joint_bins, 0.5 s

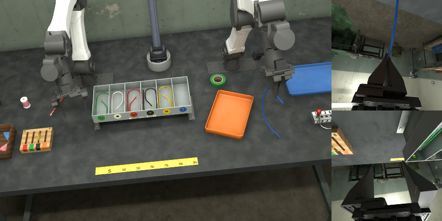R joints -8 -23 126 44 77 -20, 325 -312 120, 54 15 -83, -27 96 0, 75. L joints -6 23 41 78 91 -2, 491 347 286, 60 8 -80, -9 100 3, 1. Camera 1309 38 1225, -65 -2 -76, 7 99 -8

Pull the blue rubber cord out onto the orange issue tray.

128 128 128 128 128 128 255 128 128 128 128 128 128 0
